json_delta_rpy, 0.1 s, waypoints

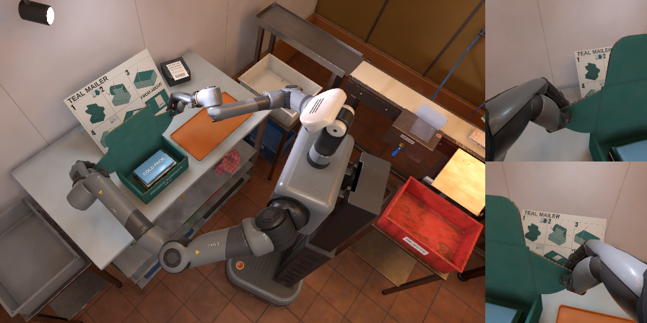R 655 -147 1058, 33 45 -83, 90 -41 14, 0, tips 17 39 122, 24 52 125, 6 52 125, -13 47 121. L 764 209 1060, 2 -54 -84, -98 16 -13, 0, tips 16 -40 123, 24 -53 124, 6 -54 125, -13 -48 121. Base. Camera 127 543 2156, 13 -48 -87, -91 -40 9

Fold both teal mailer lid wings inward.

{"right": {"position": {"x": -6.5, "y": 2.9, "z": 0.3}, "rotation": {"roll": 0.1, "pitch": 1.2, "yaw": -3.5}, "thumb": {"thumb_x": 5.5, "thumb_y": 31.2, "thumb_z": -16.3}, "index": {"index_x": -2.0, "index_y": -20.7, "index_z": -10.2}, "middle": {"middle_x": 0.0, "middle_y": -13.0, "middle_z": -7.2}, "ring": {"ring_x": -0.4, "ring_y": -0.1, "ring_z": 0.0}}, "left": {"position": {"x": -7.1, "y": 2.5, "z": 0.3}, "rotation": {"roll": 0.1, "pitch": 1.2, "yaw": 3.8}, "thumb": {"thumb_x": 5.5, "thumb_y": -31.5, "thumb_z": -16.8}, "index": {"index_x": -2.0, "index_y": 20.8, "index_z": -10.9}, "middle": {"middle_x": 0.0, "middle_y": 10.5, "middle_z": -5.2}, "ring": {"ring_x": -0.3, "ring_y": 0.1, "ring_z": 0.0}}, "base": {"forward": -0.1, "left": 0.0, "turn_left": 0.0}}
